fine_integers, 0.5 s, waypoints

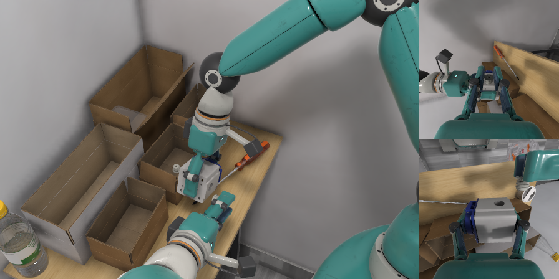R 481 -128 142, 2 34 -94, 6 94 34, 71. L 407 -77 173, -4 -94 -34, 2 34 -94, 19. Camera 239 325 823, 30 -61 -74, -90 -43 -1
48142,-12780,14246,996,30850,5426,7088,40685,-7664,17324,-579,-25586,17900,1884

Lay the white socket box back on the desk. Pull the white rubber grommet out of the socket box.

48132,-12757,14288,1000,30838,5413,3112,40663,-3784,18679,-625,-25537,17864,43
